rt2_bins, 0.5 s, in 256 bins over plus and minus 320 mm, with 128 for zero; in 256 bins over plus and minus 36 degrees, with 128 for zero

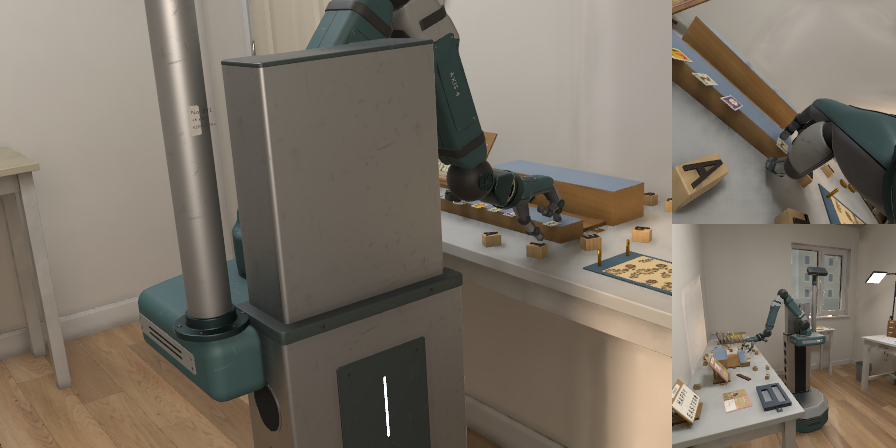R 89 -551 832, 1 -47 -88, 2 -88 47, 21, tips 15 22 124, 15 73 125, 6 43 74. Base. Camera -914 524 1283, 81 -51 -28, -55 -83 -8

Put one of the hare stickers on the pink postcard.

0 128 128 131 128 128 128 201 128 128 128 128 128 128 128 128 128 128 128 128
